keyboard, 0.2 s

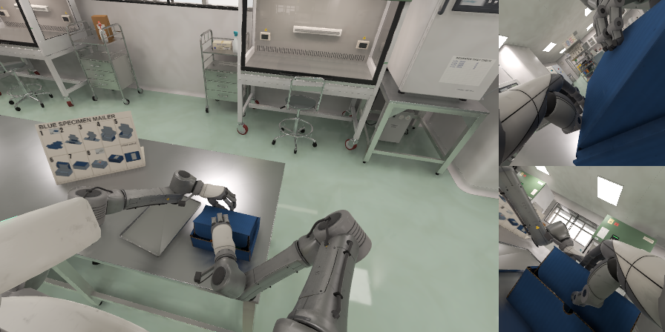R -96 767 505, -13 74 67, -10 -68 73, 50, tips 13 18 134, 25 85 136, 6 83 135, -11 83 132. L -68 827 650, 49 87 -7, -86 50 12, 12, tips 16 -36 134, 25 -64 135, 7 -64 136, -12 -65 132. Base. Camera 894, 2 66 75, 100 -3 0

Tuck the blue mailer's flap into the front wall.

R> f1 s1 x17 thumb 1 6 -1 index 0 -2 -1 middle 0 -1 -1 ring 0 -3 0 L> x1
